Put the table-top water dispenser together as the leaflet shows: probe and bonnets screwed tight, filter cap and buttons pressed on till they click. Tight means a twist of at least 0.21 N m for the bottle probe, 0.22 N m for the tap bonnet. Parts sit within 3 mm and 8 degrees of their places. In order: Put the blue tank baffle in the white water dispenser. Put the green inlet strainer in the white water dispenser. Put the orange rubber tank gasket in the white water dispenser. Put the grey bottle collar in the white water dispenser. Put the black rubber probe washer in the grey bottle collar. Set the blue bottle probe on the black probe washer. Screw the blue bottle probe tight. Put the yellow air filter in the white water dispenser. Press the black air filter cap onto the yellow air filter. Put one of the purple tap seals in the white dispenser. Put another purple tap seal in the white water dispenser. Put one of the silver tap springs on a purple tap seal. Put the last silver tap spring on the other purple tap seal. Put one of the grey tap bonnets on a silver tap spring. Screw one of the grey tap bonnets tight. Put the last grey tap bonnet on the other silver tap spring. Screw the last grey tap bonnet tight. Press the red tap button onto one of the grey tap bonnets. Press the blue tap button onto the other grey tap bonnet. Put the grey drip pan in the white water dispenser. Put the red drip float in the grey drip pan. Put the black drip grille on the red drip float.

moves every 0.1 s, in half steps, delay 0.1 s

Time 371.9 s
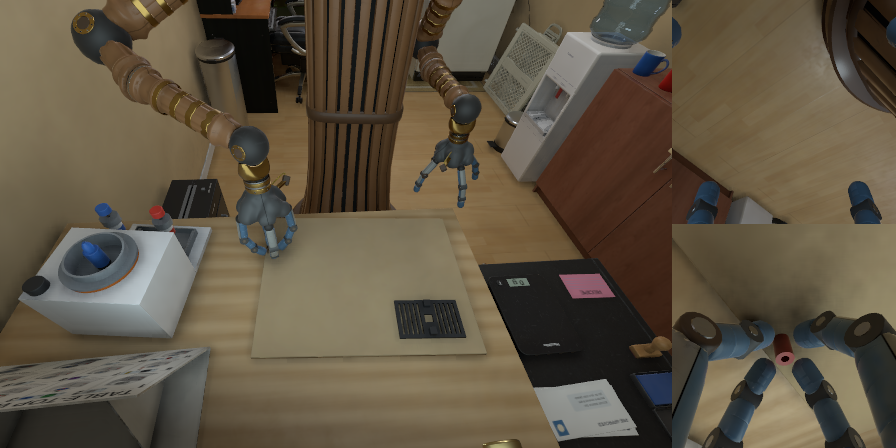C549 R464670374508597479534477409029t500475679i525500679m500524679r476500679e374571441 L606686462511599500403510478196t500610679i610500679m500390679r390500679e584609564

Rt500506500i495500500m500494500r505500500
Rt500506499i493500499m500494499r506500499
Rt500506500i494500500m500494500r506500500
Rt500506500i494500500m500494500
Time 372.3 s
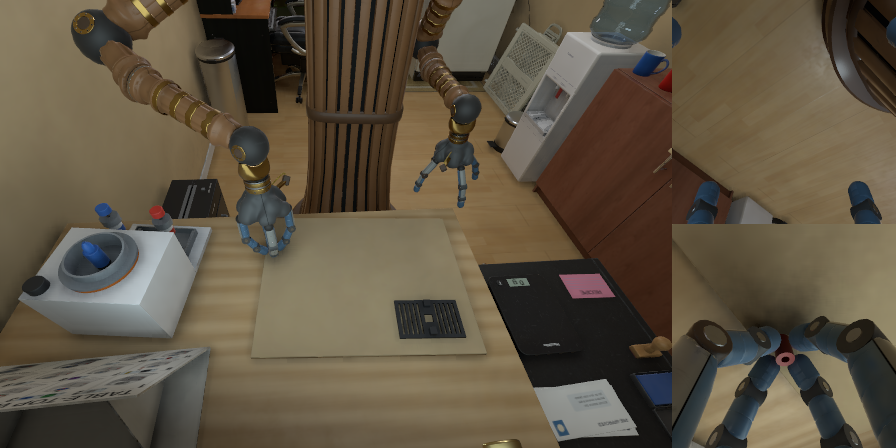C549 R464670374508597479534477409015t500483679i519500679m500518679r482500679e374571441 L606686462511599500403510478196t500610679i610500679m500390679r390500679e584609564

Rt500500499i494500500m500499500r502500500
Rt500499499i493500499m500500499r500500499
Rt500505498i495500497m500492496r506500497
Rt500507498i494500496m500491496r508500496
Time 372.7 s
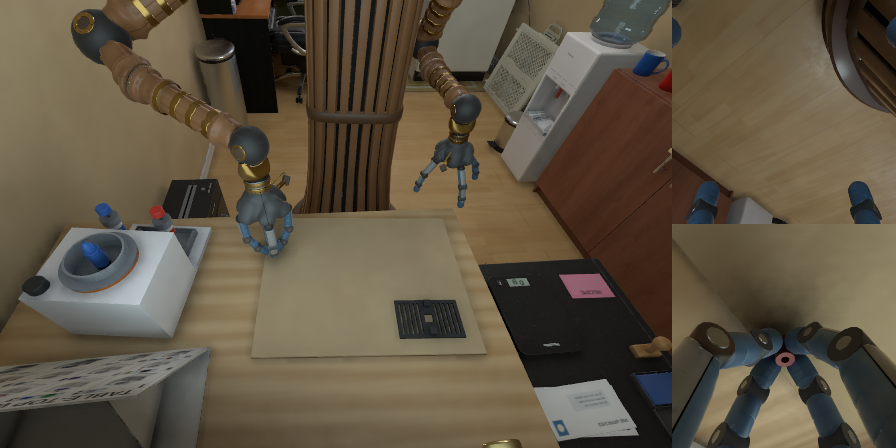C549 R464670374508597479534477409014t500484679i514500680m500517680r483500680e374571441 L606686462511599500403510478196t500610679i610500679m500390679r390500679e584609564

Rt500506498i496500496m500492497r508500497
Ri495500497
hold
hold
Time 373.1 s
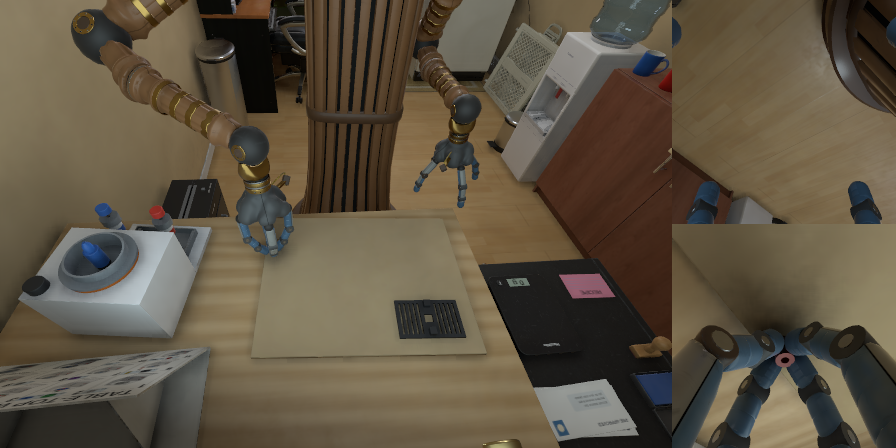C549 R464670374508597479534477409011t500486679i515500679m500516680r484500680e374571441 L606686462511599500403510478196t500610679i610500679m500390679r390500679e584609564

R492484510
R475470519e475470519
R451468532500506500500
R428474545500512500500
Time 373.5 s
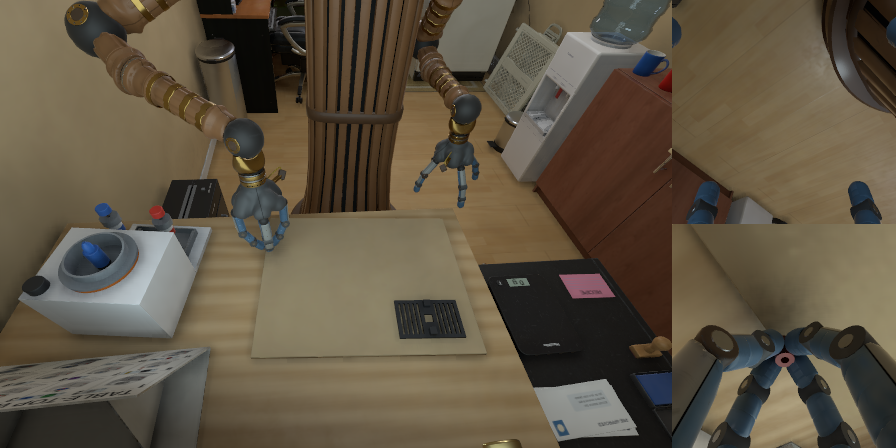C549 R460666376508597478534477409011t500486679i515500679m500516680r484500680e372568443 L606686462511599500403510478196t500610679i610500679m500390679r390500679e584609564

R414478553500514500500t500505497m500491495r508500496
R408480552500514500500t500506497i494500497e454456592
R406484548502514500500
R404486546502514500500
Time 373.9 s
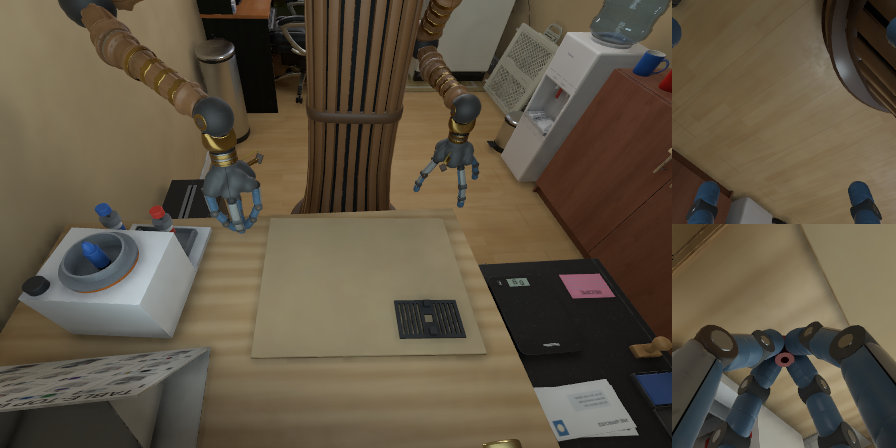C549 R440661387506597477524477406010t500486679i515500679m500516680r484500680e361560462 L605686462511599500403510478196t500610679i610500679m500390679r390500679e584609564

R400486540500514500500
R397488534500514500500
R395492524502514500500e483450567
R396494510502514502500e486450549
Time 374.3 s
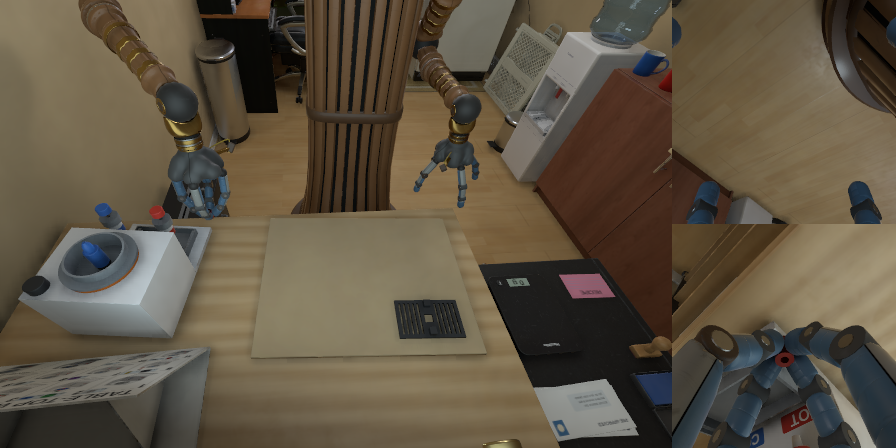C549 R417659395504597477513477404010t500486679i515500679m500516680r484500680e355550483 L606686462511599500403510478196t500610679i610500679m500390679r390500679e584609564

R398496486500516502500e493464526
R405500462500516500500
R430504437500514500500
R455506422500512502500
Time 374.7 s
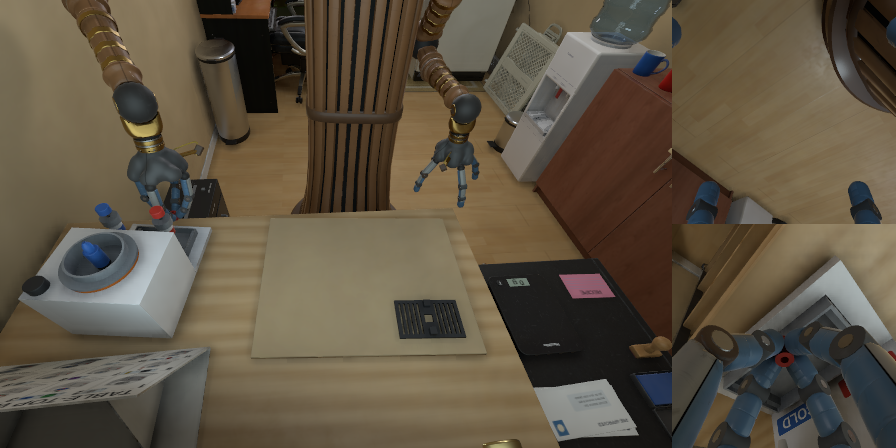C549 R395659390501597477502477403010t500486679i515500679m500516680r484500680e353542489 L606686462511599500403510478196t500610679i610500679m500390679r390500679e584609564

R477506429
R494504448
R501500472
hold
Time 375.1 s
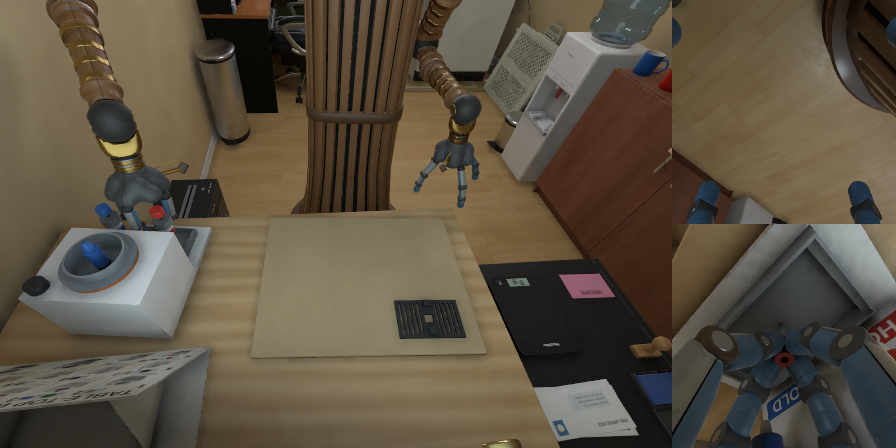C549 R391661376500598478498478402010t500486679i515500679m500516680r484500680e354545478 L606686462511599500403510478196t500610679i610500679m500390679r390500679e584609564

hold
R502498502
R502500500e500498496
R502504502i495500497r509501495e500500498
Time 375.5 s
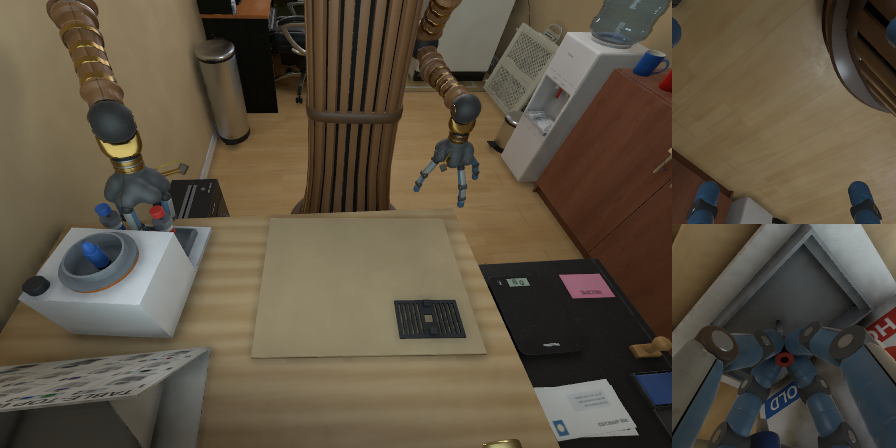C549 R391661376499597477498477403010t500486679i515500679m500516680r484500680e355545477 L606686462511599500403510478196t500610679i610500679m500390679r390500679e584609564

R502508502e500504500
R502512502e502510498
R500512502e502510500
R500516502e502510500
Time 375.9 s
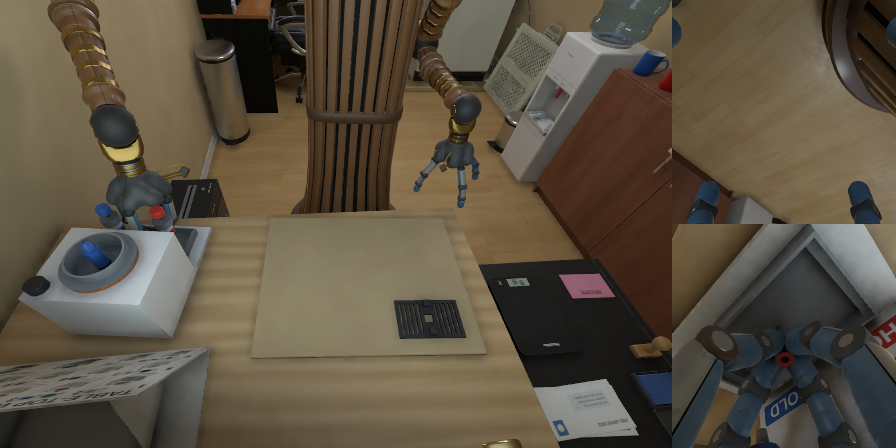C549 R390663376499597478498478403010t500486679i515500679m501516680r485500679e355546476 L606686462511599500403510478196t500610679i610500679m500390679r390500679e584610564

R502518502
R504510502
hold
hold
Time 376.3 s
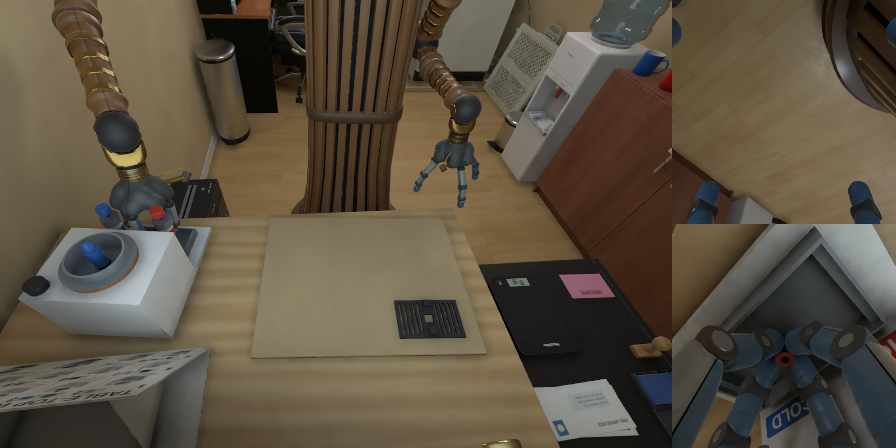C549 R391666376499597477498477403010t500486679i515500679m501516680r485500679e355548476 L606686462511599500403510478196t500610679i610500679m500390679r390500679e584609564

hold
hold
Rt500505498i496501498m499493497r506500497
Rt500502499i499500499m500498499r502500499
Rt500499500i501500500m500501500r499500500
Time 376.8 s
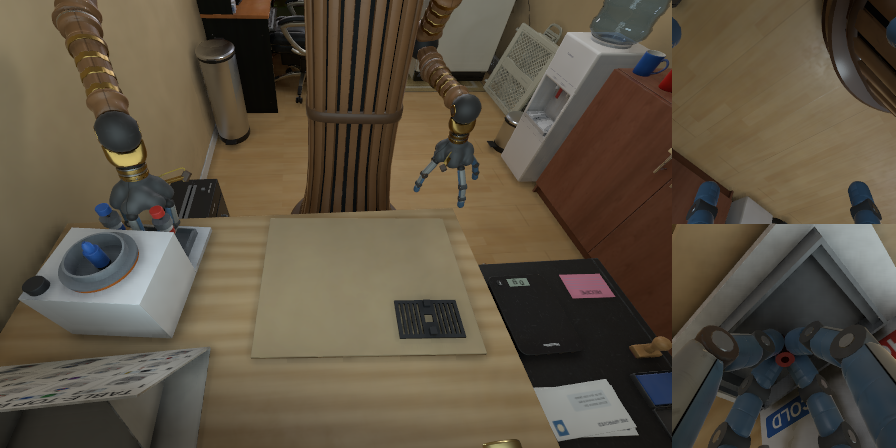C549 R391666376499597477498477403011t500486680i515500679m501516680r484500679e355548476 L606686462511599500403510478196t500610679i610500679m500390679r390500679e584609564

Rt500498500i501500500m500501500r499500500
Rt500498500i502500500m500502500r498500500
Rt500498500i503500500m500502500r498500500
Rt500494499i506500499m500505499r495500499
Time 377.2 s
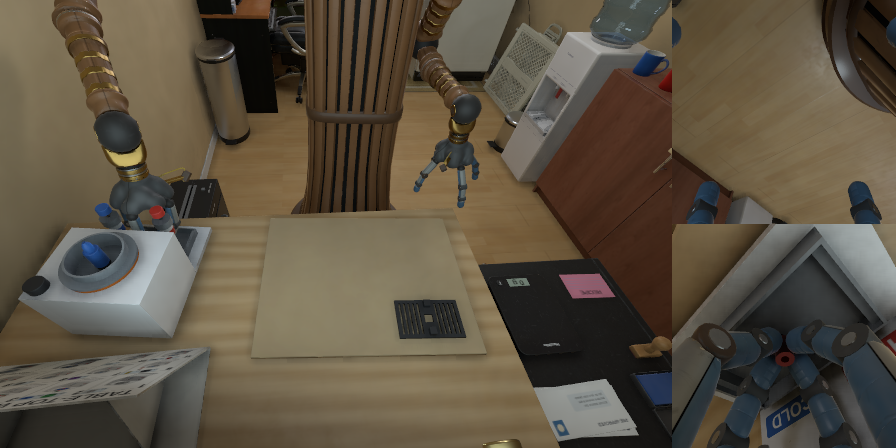C549 R391666376499597477498477403015t500484680i517500679m501518680r482500680e355548476 L606686462511599500403510478196t500610679i610500679m500390679r390500679e584609564

Ri505500500
Rm499503499
hold
hold
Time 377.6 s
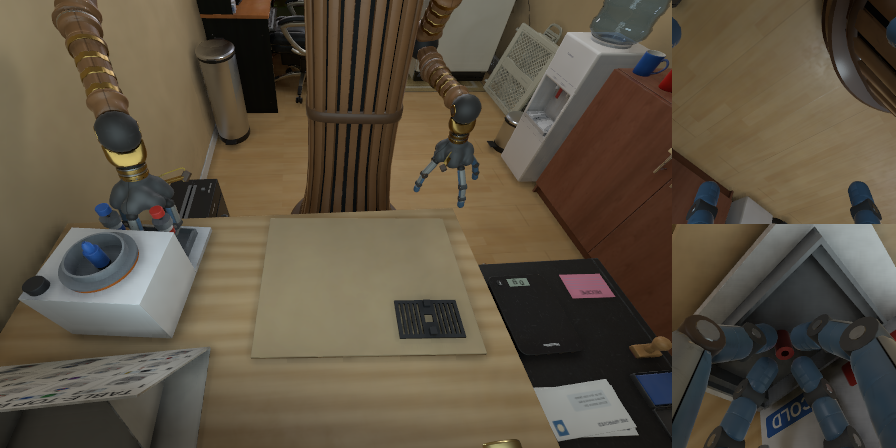C549 R391666376499597477498477403024t500478679i522500679m500522679r478500679e355548476 L606686462511599500403510478196t500610679i610500679m500390679r390500679e584609564

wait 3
R502480502
R502458502
R500436502
R502418502e490444510
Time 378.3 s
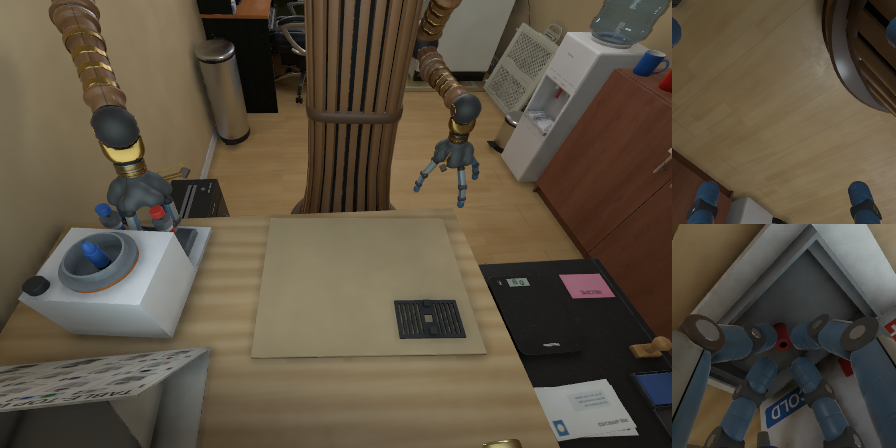C549 R391662376499597477498477403024t500478679i522500679m500522679r478500679e355545477 L606686462511599500403510478196t500610679i610500679m500390679r390500679e584609564

R502406502e490432510
R502400502e492432512
R502396500e493432514
R502396500e496434512
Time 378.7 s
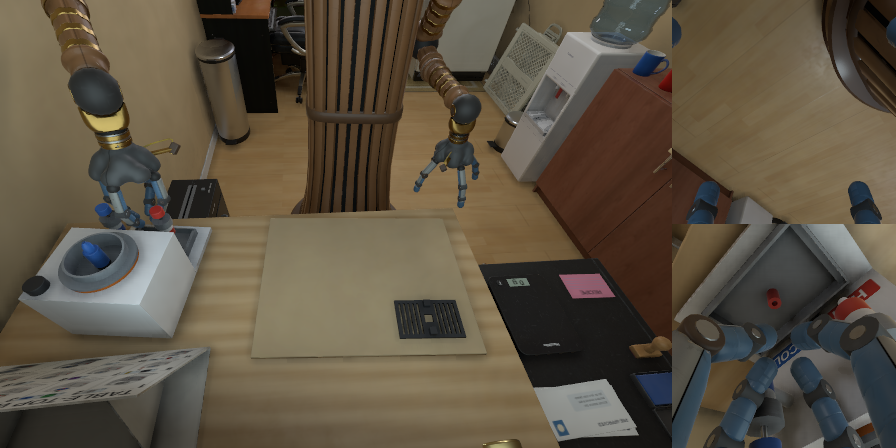C549 R390642376499597477498477403024t500478679i522500679m500522679r478500679e353532479 L606686462511599500403510478196t500610679i610500679m500390679r390500679e584609564

R502406500e500440510
R502418502e502448508
R502438502500500498500e502458510
R502456500
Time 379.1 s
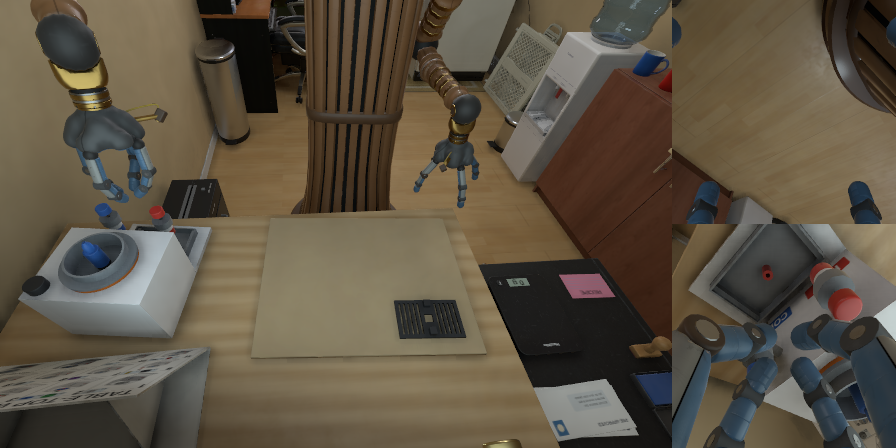C549 R390622376499597477498477403025t500478679i522500679m500522679r478500679e352518482 L606686462511599500403510478196t500610679i610500679m500390679r390500679e584610564

R502480500
hold
R500498502
hold
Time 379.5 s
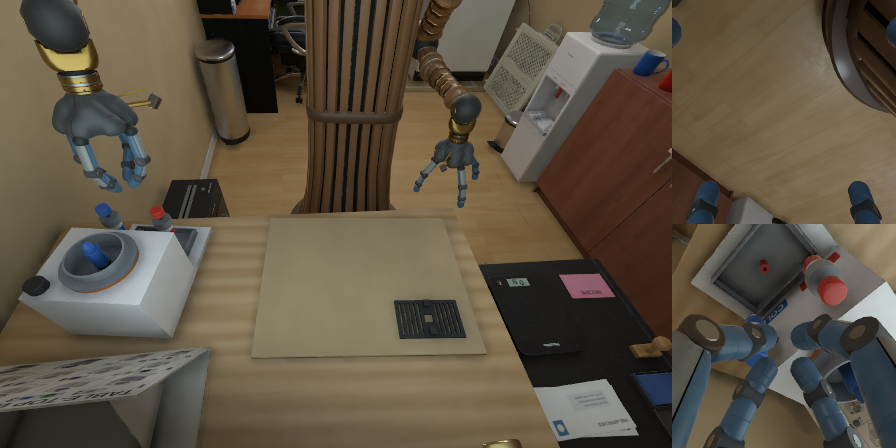C549 R391616376500597477498477403025t500478679i522500679m500522679r478500679e352514483 L606686462511599500403510478196t500610679i610500679m500390679r390500679e584610564

hold
hold
B500504500
B501516501
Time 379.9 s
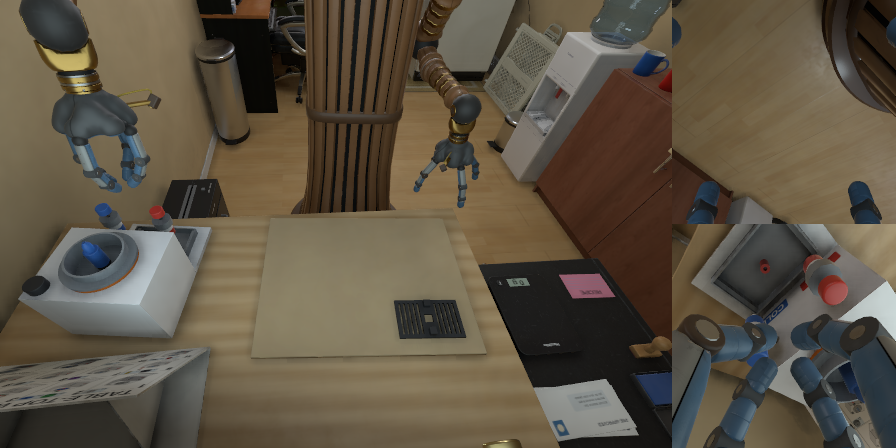C549 R390616376500597477498477403025t500478679i522500679m500522679r478500679e352514483 L606686462511599500403510478196t500610679i610500679m500390679r390500679e584610564

B501532503
B501544504
B501549504
B502546504
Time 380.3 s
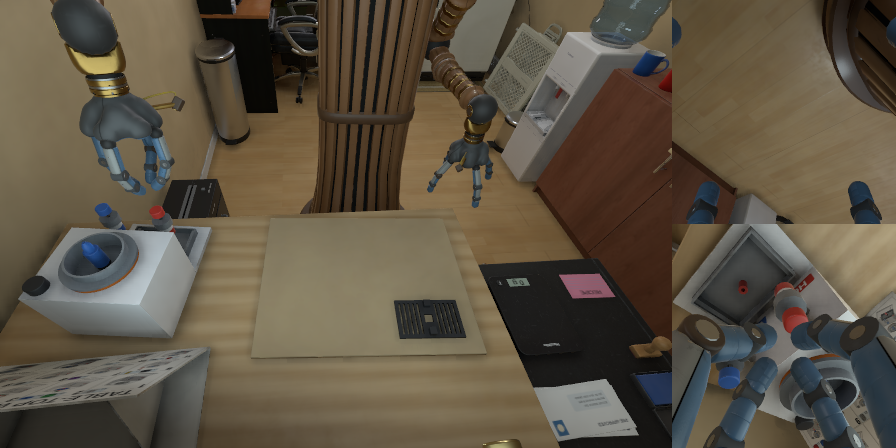C549 R407616375500597477499477403025t500478679i522500679m500522679r478500679e365514481 L621686462511599501403511477196t500610679i610500679m500390679r390500679e596610564

B502536503
B501521501
hold
hold
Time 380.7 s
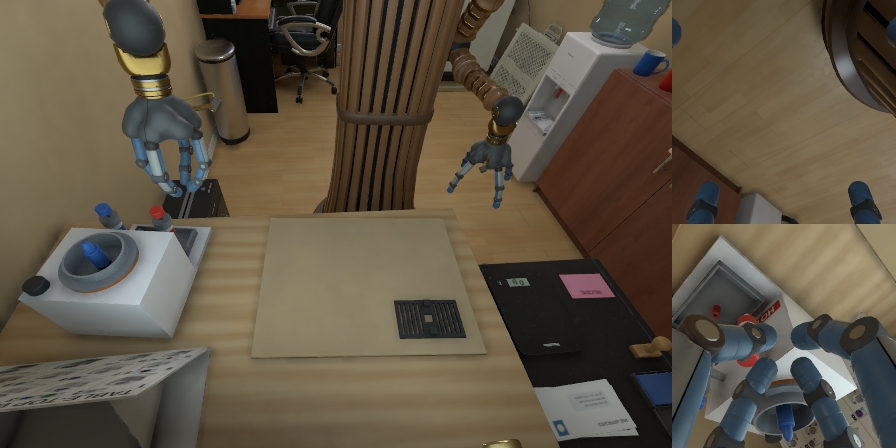C549 R423616374499597477500477403025t500478679i522500679m500522679r478500679e381515480 L636686463510600501403510476196t500610679i610500679m500390679r390500679e611610565

hold
hold
hold
hold
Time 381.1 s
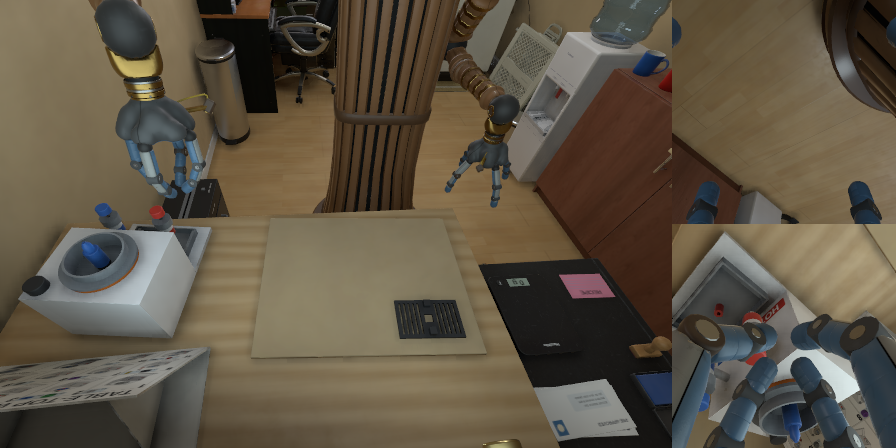C549 R420617374500597477499477403025t500478679i522500679m500522679r478500679e381515480 L634686463511599501403511476196t500610679i610500679m500390679r390500679e611610565

hold
hold
hold
hold
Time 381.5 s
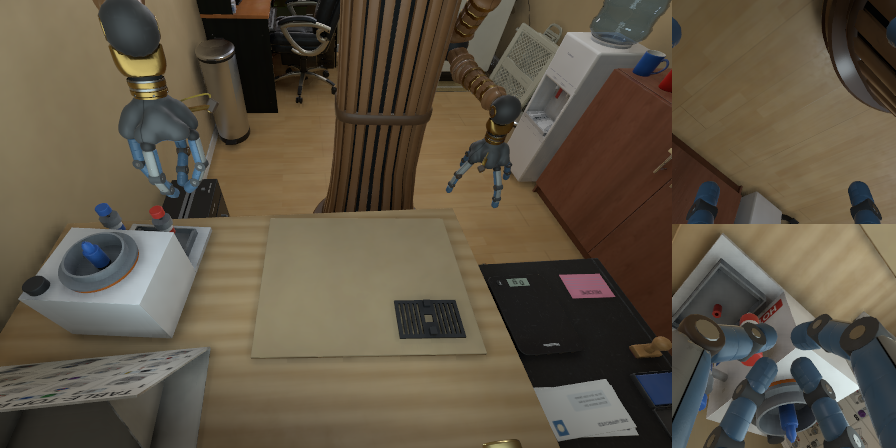C549 R421616374500597477499477403025t500478679i522500679m500522679r478500679e381514480 L635686463511599501403510476196t500610679i610500679m500390679r390500679e611610565

Rt500497501i505500502m500503501r496500502
Rt500478507i531500509m500522507r476500508
Rt500453508i579500504m500554508r427500505
Rt500434504i603500486m500571503r400500489
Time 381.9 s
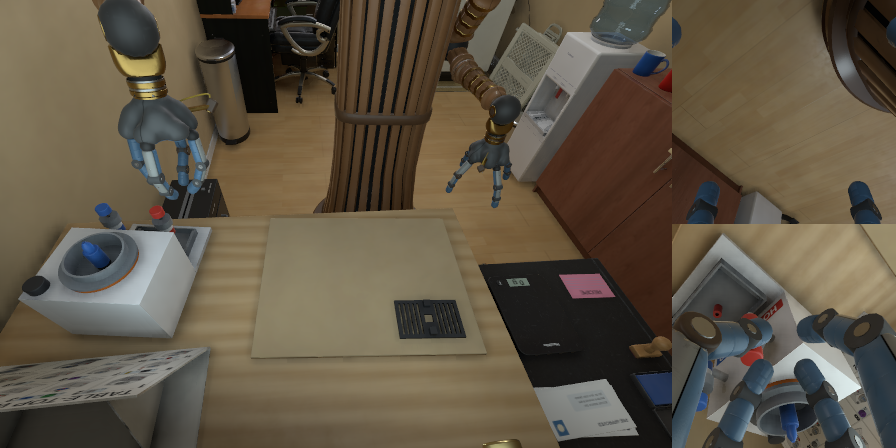C549 R421616374500597477499477403047t500466683i537500685m500533683r466500684e381514480 L635686463511599501403510476196t500610679i610500679m500390679r390500679e611610565

Rt500439496i586500478m500568494r404500474
Rt500456492m500543491r446500478
Rt500476493i519500489r479500488
Ri509500493r487500490
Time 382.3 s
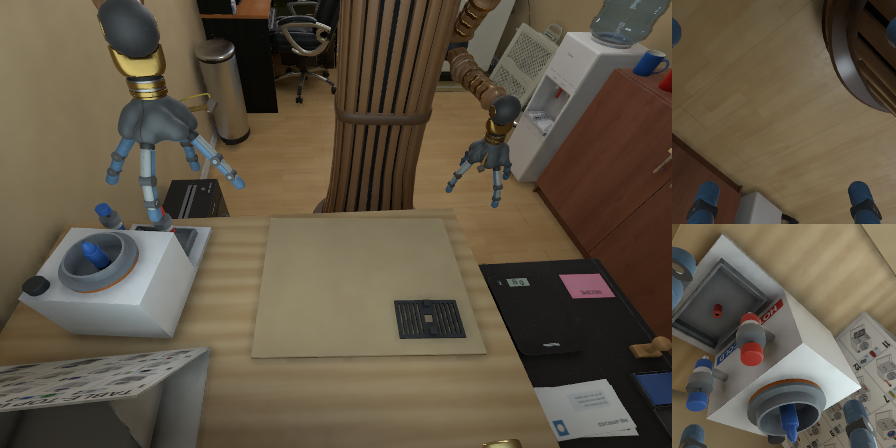C549 R421616374500597477499477403191t500395681i634500667m500606681r365500666e381514480 L635686463511599501403510476196t500610679i610500679m500390679r390500679e611610565

hold
Ri505500496
R514500499t500501500i505500496
R534506493t500503500i507500493
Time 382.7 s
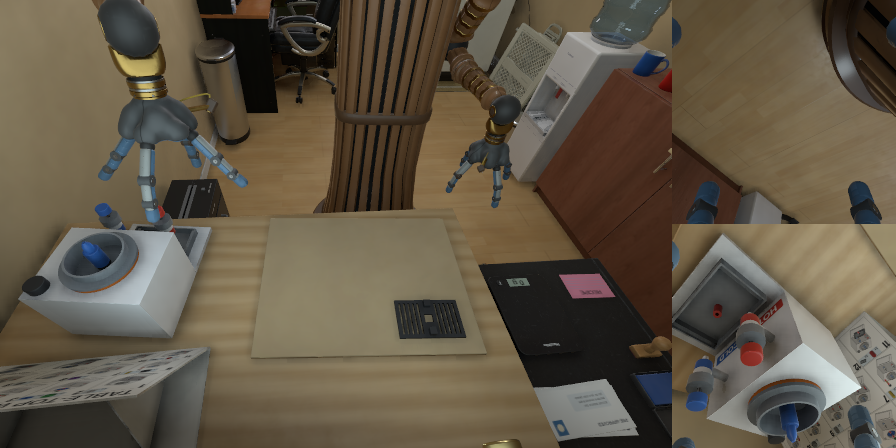C549 R421616374500597477499477403195t500389679i639500663m500610679r355500658e381514480 L635686463511599501403510476196t500610679i610500679m500390679r390500679e611610565

R559512486t500508500m500494500
R579518481502500500500t500512500m500488500e509516432
R593522478504498500500t500511500m500489500e513516416
R599524476506498500500t500509500m500489500e518522409
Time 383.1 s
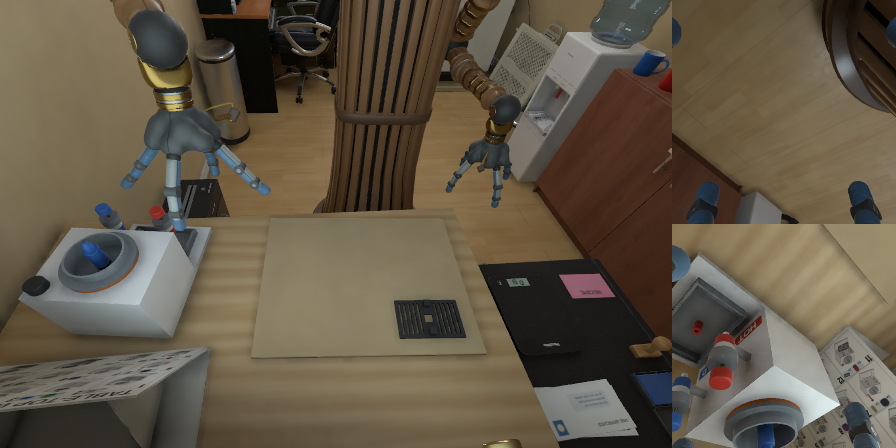C549 R435620370500598478499478402182t500399679i641500662m500601679r354500658e382517471 L635686463511599501403510476196t500610679i610500679m500390679r390500679e611609565

R601524474506500500500t500506500m500489500e522528407
R603522474504500500500t500505500m500489500e530530403
R603524476504498500500t500505500m500489500e534532407
R601524476506498500500t500507500m500489500e542530404
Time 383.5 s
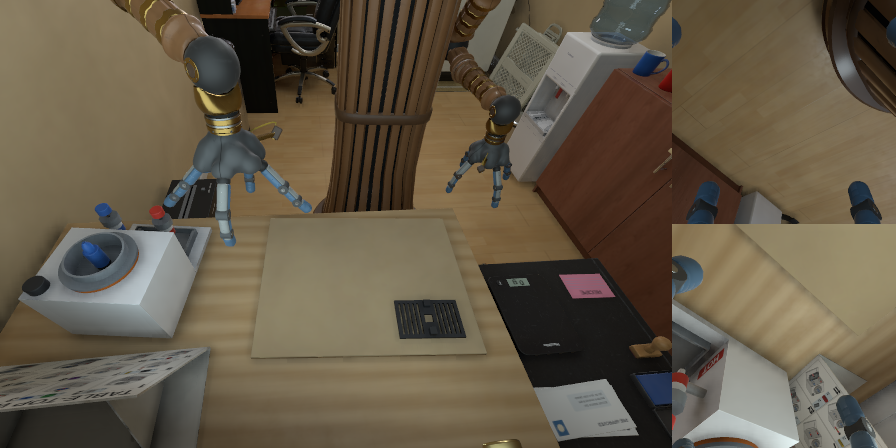C549 R457626364500598483500483402161t500408679i640500662m500588679r354500658e387523449 L635686463511599501403510476196t500610679i610500679m500390679r390500679e611609565

R601524476t500507500m500489500e548530406
R603524476504498500500t500508500m500489500e554534408
R603524476504498500500t500508500m500489500e558534412
R601524476504498500500t500508500m500488500e563530414
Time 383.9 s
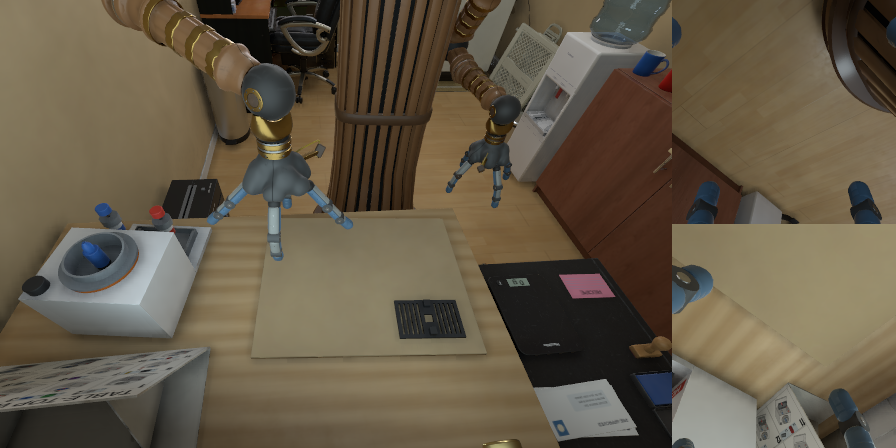C549 R480632358500599487501487401139t500417679i640500662m500575679r354500658e398530428 L635686463511599501403510476196t500610679i610500679m500390679r390500679e611610565

R601526476504498500500t500508500m500488500e569534419
R601526474504500500500t500508500m500488500e573534423
R603524474504500498500t500508500m500488500e579534427
R601524476504498498500t500509500m500488500e581532433
